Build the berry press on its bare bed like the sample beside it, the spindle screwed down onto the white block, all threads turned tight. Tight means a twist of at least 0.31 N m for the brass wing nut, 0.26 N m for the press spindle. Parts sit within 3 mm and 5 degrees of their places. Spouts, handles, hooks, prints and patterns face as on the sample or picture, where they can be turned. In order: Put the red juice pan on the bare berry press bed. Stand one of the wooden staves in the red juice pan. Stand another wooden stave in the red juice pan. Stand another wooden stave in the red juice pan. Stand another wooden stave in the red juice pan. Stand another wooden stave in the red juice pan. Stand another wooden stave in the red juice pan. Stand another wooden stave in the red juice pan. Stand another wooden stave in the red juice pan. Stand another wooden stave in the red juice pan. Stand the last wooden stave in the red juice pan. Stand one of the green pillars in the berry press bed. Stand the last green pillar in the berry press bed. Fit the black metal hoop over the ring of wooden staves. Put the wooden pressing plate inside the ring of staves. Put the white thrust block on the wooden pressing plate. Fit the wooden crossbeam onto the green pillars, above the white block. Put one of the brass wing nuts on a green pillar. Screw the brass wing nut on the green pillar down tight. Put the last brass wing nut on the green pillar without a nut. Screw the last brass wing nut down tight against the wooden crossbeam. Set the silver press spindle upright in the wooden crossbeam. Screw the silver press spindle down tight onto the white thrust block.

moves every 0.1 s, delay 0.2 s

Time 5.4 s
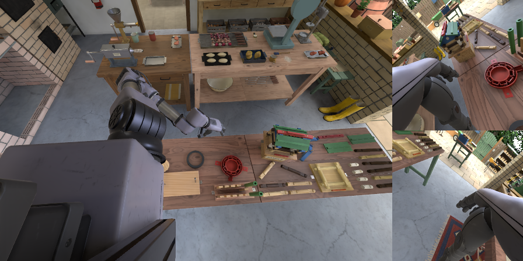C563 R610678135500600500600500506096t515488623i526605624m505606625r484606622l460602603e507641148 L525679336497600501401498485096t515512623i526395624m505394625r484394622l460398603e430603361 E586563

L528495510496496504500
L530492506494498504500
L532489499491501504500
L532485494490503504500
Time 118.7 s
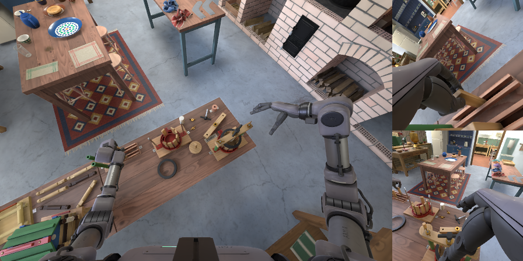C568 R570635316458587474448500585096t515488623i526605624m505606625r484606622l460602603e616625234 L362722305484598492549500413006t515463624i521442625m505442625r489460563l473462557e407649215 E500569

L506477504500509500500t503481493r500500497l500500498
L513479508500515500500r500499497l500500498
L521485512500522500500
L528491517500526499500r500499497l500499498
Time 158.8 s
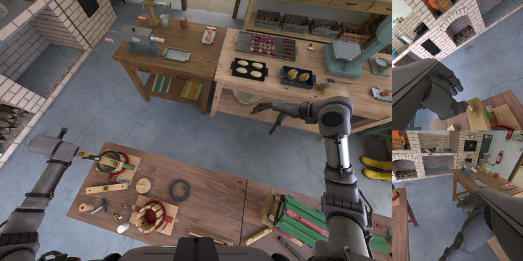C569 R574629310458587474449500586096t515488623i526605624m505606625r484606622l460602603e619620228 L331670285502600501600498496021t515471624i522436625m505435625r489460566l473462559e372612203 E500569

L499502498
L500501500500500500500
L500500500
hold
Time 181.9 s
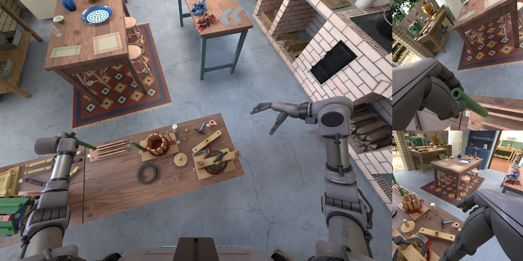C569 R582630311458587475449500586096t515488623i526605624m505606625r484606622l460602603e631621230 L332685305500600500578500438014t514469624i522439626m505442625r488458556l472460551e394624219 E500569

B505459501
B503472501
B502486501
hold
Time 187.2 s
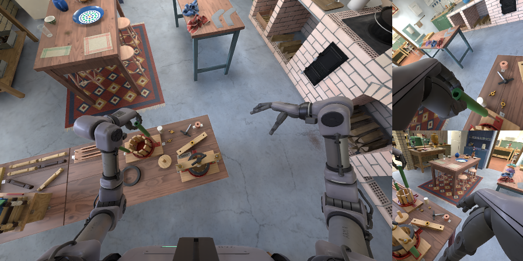C569 R575632309458587474448500586096t515488623i526605624m505606625r484606622l460602603e620623227 L430649313502600502469502405014t515470624i522439626m505443625r488458556l472460551e420647224 E500569

hold
L501507501
L501515501
L501525500
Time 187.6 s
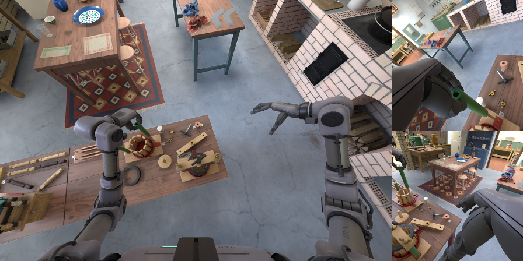C569 R575632309458587474448500586096t515488623i526605624m505606625r484606622l460602603e620622227 L430650314502600502469502405014t515470624i522439626m505443625r488458556l472460551e420648223 E500569

L500533500
L500540500
L500545500
L500548500
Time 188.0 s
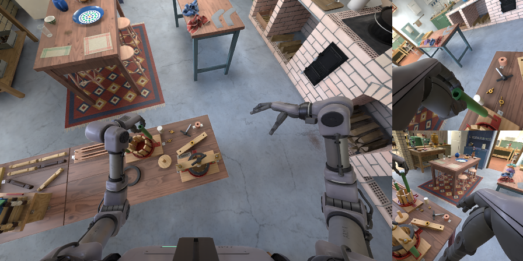C569 R575632309458587474448500586096t515488623i526605624m505606625r484606622l460602603e620623227 L430664314502600502469502405014t515470624i522439626m505443625r488458556l472460551e424650218 E500569

L500548500
L500547500
L500544500
L500540500m500517491
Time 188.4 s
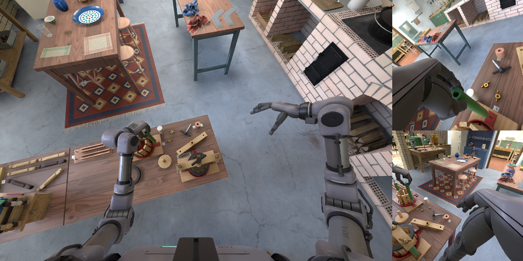C569 R575632309458587474448500586096t515488623i526605624m505606625r484606622l460602603e620623227 L430685314502600501468502405014t515470624i522439626m505443625r488458556l472460551e429652212 E500569

L500532500
L500522500
L500514500
L500506501
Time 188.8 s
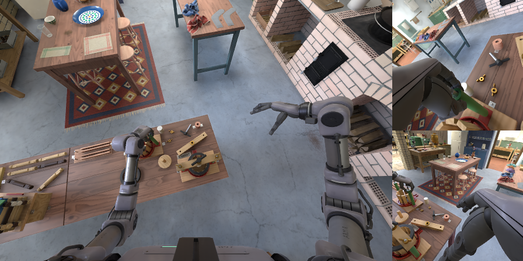C569 R575632309458587474448500586096t515488623i526605624m505606625r484606622l460602603e620623227 L430699313502600501468502405014t515470624i522439626m505443625r488458556l472460551e431652211 E500569

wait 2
Lt502479493i499513496m500509496
Lt500501500i500501500m500501500
Li500499500m500499500
L500500500
Lt500499500i500499500m500499500
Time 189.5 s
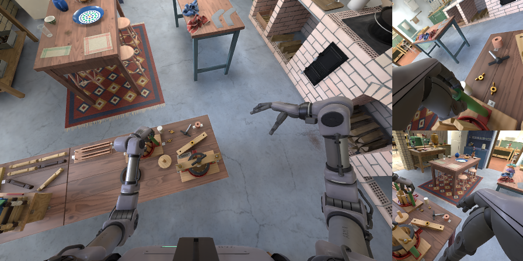C569 R575632309458587474448500586096t515488623i526605624m505606625r484606622l460602603e620623227 L430701314502600502468502405017t515473624i522439626m505442626r488458556l472460551e432652211 E500569

Lt500500499i500499500m500499500
Lt500503499i500495499m500495499
L500498500t500506499i501492499m500488499r500502505l500501504
L500490500t500507501i501492500m500488500r500503506
L500480500t500503501m500493501r500502507l500501505
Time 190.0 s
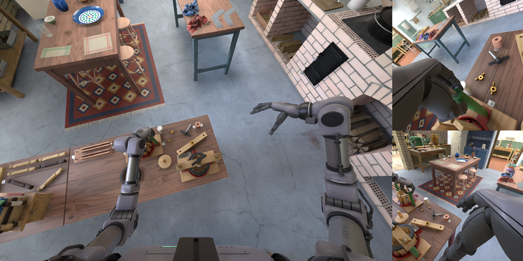C569 R575632309458587474448500586096t515488623i526605624m505606625r484606622l460602603e620623227 L430701314502600502468502405026t515475624i522433625m505436625r488458557l472460552e432652211 E500569

L500467500500502500500r500500505l500501504
L500458499499504500500t500498500r500500504l500501504
L497457496499505501500
L493464491499505501500r500500501
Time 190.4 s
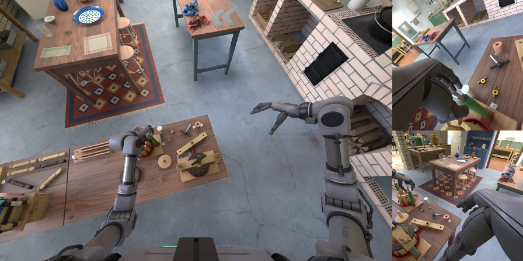C569 R575632309458587474448500586096t515488623i526605624m505606625r484606622l460602603e620622227 L430687313502600502466502406035t515478624i523429626m505429626r489460565l473462558e428652212 E500569

L489480484498505500500
L485493479498505500500
L480511473499505500500
L476524467499506501500
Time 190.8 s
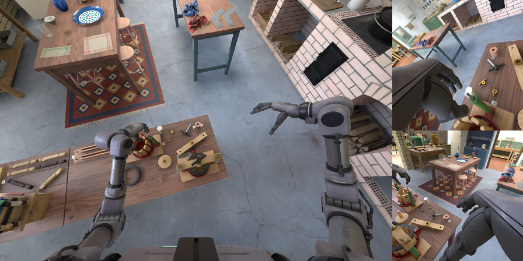C569 R575632309458587474448500586096t515488623i526605624m505606625r484606622l460602603e620623227 L425677307500600500459500409034t515477624i523429626m505429626r489460566l473462559e416648208 E500569

L474533463498508501500
L474537463498508501500
L472539462498508501500
L472539463499508501500
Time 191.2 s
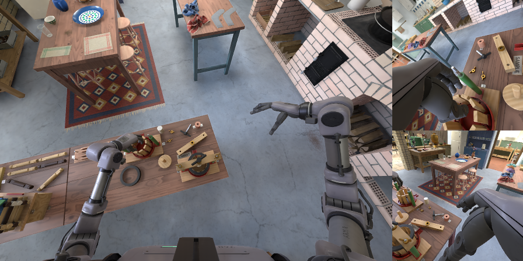C569 R575632310458587474448500586096t515488623i526605624m505606625r484606622l460602603e620622227 L414690292498600497449497414034t515477624i523429626m505429626r489460566l473462559e400639192 E500569

L472540463499508501500
L475541465498508501500
L478547470498508501500
L484550477499508502500
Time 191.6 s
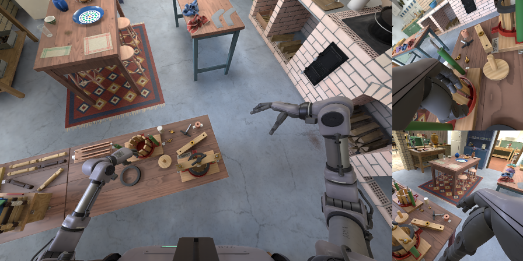C569 R575632309458587474448500586096t515488623i526605624m505606625r484606622l460602603e620622227 L402708275496600495439494421034t515477624i523429626m505429626r489460566l473462559e391631184 E500569

L490549486499507502500
L496542493499505501500
L498532498499504501500
L500520499
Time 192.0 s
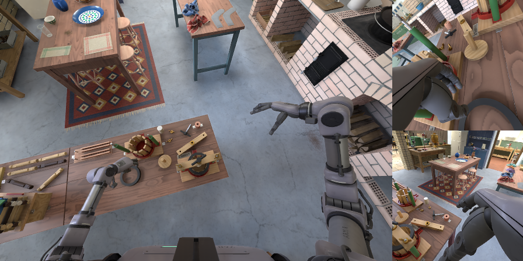C569 R575632309458587474448500586096t515488623i526605624m505606625r484606622l460602603e620623227 L397729268494600494431492428034t515477624i523429626m505429626r489460566l473462559e399638188 E500569

L500509500
hold
hold
hold
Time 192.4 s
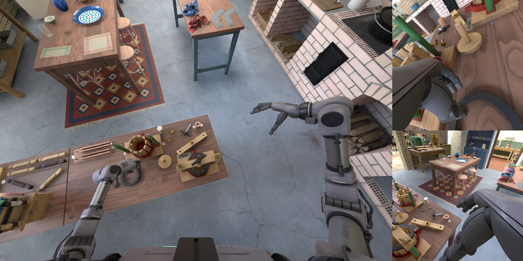C569 R575632309458587474448500586096t515488623i526605624m505606625r484606622l460602603e620623227 L397734268493600494430491429034t515477624i523429626m505429626r489460566l473462559e402640191 E500569

hold
hold
L499500500
hold
L499500500
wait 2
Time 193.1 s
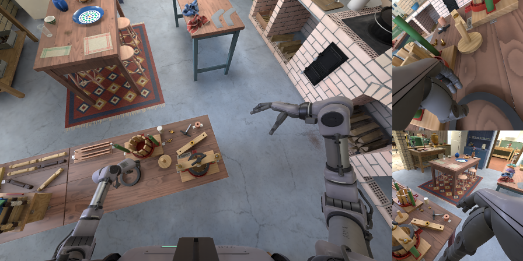C569 R575632309458587474448500586096t515488623i526605624m505606625r484606622l460602603e620623227 L397734268493600494430491429034t515477624i523429626m505429626r489460566l473462559e402640191 E500569

L501508499t500498500i500503500m500502500
L501517499500501500500t500496499i500503499m500503499
L502519500t501489498i499507498m500506498r500500498l500500499
L501516501t500499500i500502500m500501500r500500501l500501500
L500510500i500499501r500500501
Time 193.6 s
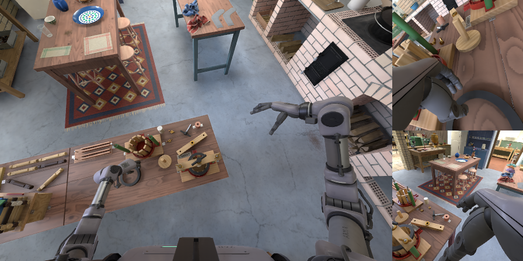C569 R575632309458587474448500586096t515488623i526605624m505606625r484606622l460602603e620623227 L397739268493600494430491430029t515475624i522431625m505431625r489460566l473462559e405642195 E500569

Lt499505501i500497501l500500501
hold
hold
Lt500498500i500502500m500502500
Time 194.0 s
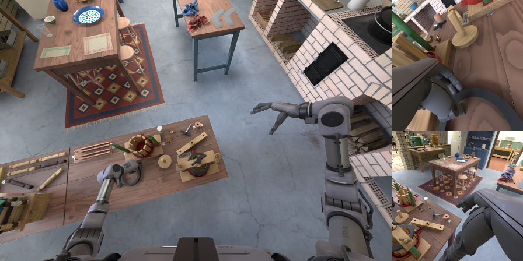C569 R575632309458587474448500586096t515488623i526605624m505606625r484606622l460602603e620623227 L397743268493600494429491430028t515475624i522432625m505432625r489460566l473463559e406643197 E500569

Lt500495500i500505500m500505500
Lt500495500m500505500
Lt500495500i499505500m500505500
Lt500496500i500505500m500505500
Lt500496500i499505500m500505500
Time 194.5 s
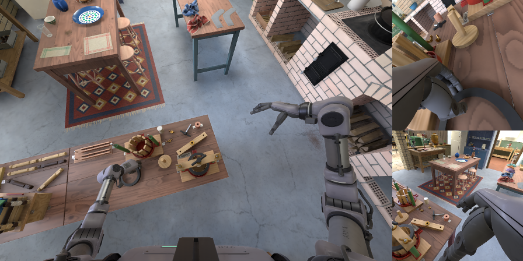C569 R575632309458587474448500586096t515488623i526605624m505606625r484606622l460602603e620623227 L397743268493600494430491430019t515471624i522436625m505436625r489460566l473462560e406643197 E500569

Lt500496500i499506500m500505500
Lt500500499i500501500m500501500
Lt501495499i500502499m500502499r500500499l500500499
Lt501490497i500504498m500503498r500500497l500500497
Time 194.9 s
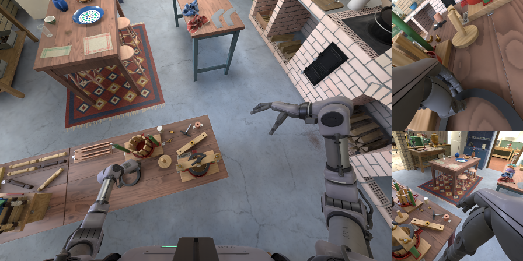C569 R575632309458587474448500586096t515488623i526605624m505606625r484606622l460602603e620623227 L397742268493600494430491430013t515468625i521441626m505441626r489460566l473462560e406643197 E500569

Lt501487496i500506497m500505497
Li500506498r500500497
Li499506498m500506498r500500497l500500498
Lm500505498r500500497l500500498
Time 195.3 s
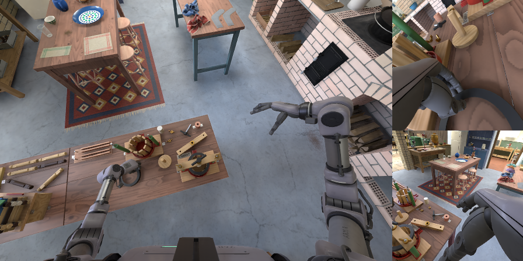C569 R575632309458587474448500586096t515488623i526605624m505606625r484606622l460602603e620623227 L397743268493600494429491430011t515467624i521441625m505441625r489460563l473462557e406643197 E500569

Lr500500497l500500498
L500499500r500499497l500500498
L500494500
L499489500r500499497l500499498
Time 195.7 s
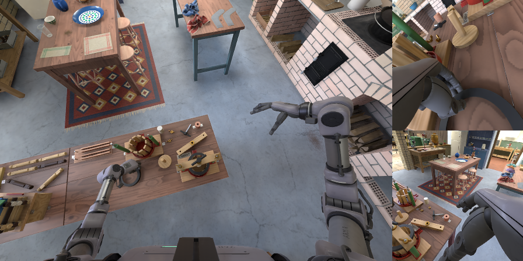C569 R575632309458587474448500586096t515488623i526605624m505606625r484606622l460602603e620623227 L397742268493600494430491430011t515467624i521441625m505442625r489460559l473462554e406643196 E500569

L499485500
L500483500
L501485500t502488497r500499499l500499498
L500490499
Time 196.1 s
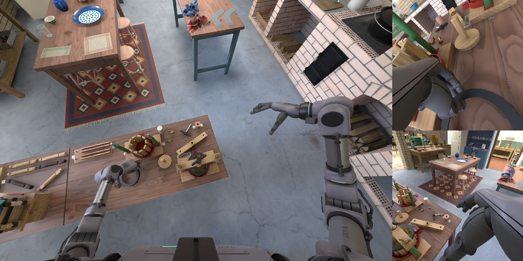C569 R575632309458587474448500586096t515488623i526605624m505606625r484606622l460602603e620622227 L397736268493600494430491430011t515468624i521441625m505441625r488459557l473461553e403641193 E500569

L500495500
hold
hold
hold
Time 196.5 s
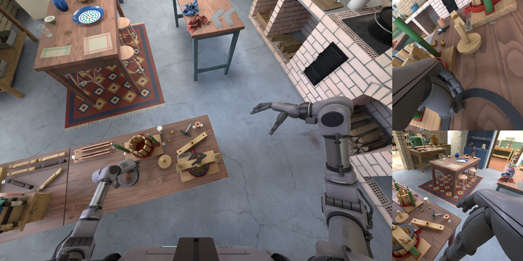C569 R575632309458587474448500586096t515488623i526605624m505606625r484606622l460602603e620622227 L397734268493600494430491430012t515468624i521441625m505442625r488458556l472461551e401640191 E500569

L500493500499499500500
L500484500499498500500
L500476501499497501500
L501471502498497501500
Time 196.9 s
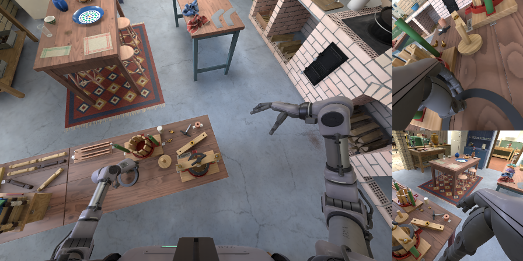C569 R575632309458587474448500586096t515488623i526605624m505606625r484606622l460602603e620622227 L397730268494600493431491429012t515468624i521441625m505442625r488458556l472461551e400639189 E500569

L504464505498496501500
L506460510498494501500
L511461517498494501500
L517466525498494501500
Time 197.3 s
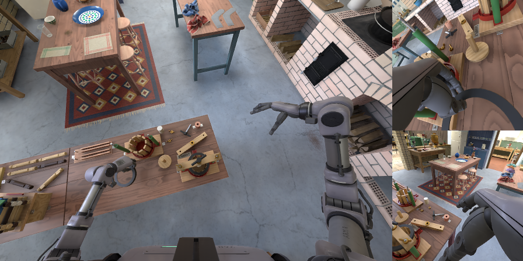C569 R575632309458587474448500586096t515488623i526605624m505606625r484606622l460602603e620622227 L399716270492599490436488424012t515468624i521441625m505442625r488458556l472461551e393633184 E500569

L521474533498494501500
L522482537498494501500
L520485541498494501500
L515487542498494501500t501486496m500504499r500499500l500499500
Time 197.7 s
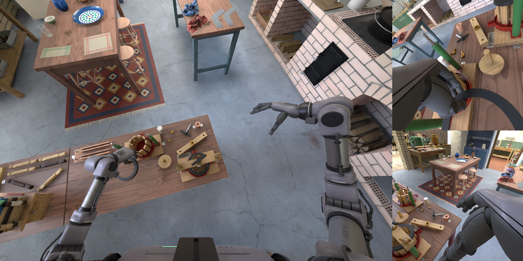C569 R575632309458587474448500586096t515488623i526605624m505606625r484606622l460602603e620623227 L407704283492599487443485419012t515468624i521441625m505442625r488458556l472461551e400639192 E500569

L510487544498494501500
L505487545498494502500
L500488545498494502500
L497490543498494501500
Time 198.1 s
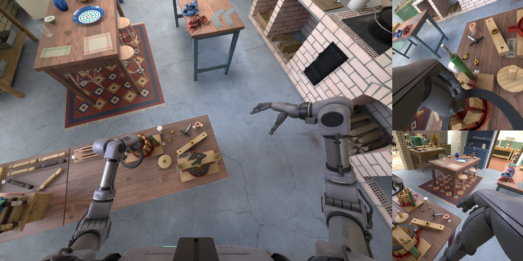C569 R575632309458587474448500586096t515488623i526605624m505606625r484606622l460602603e620623227 L411698302492598483451482415011t515467624i521441625m505441625r488457556l472460551e412647211 E500569

L496497537499495501500
L496506530499496502500
L498516519499497501500
L499521511499497501500
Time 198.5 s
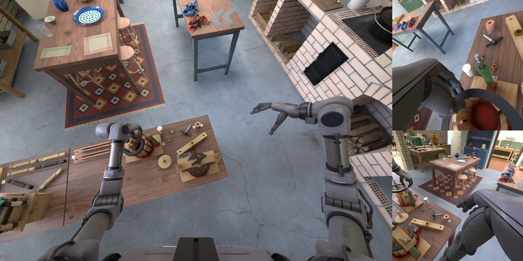C569 R575632309458587474448500586096t515488623i526605624m505606625r484606622l460602603e620623227 L410697318492598480458479412011t514467624i521441625m505441626r488457556l472460551e419646229 E500569

L499519504
L500513501
L500506499
hold
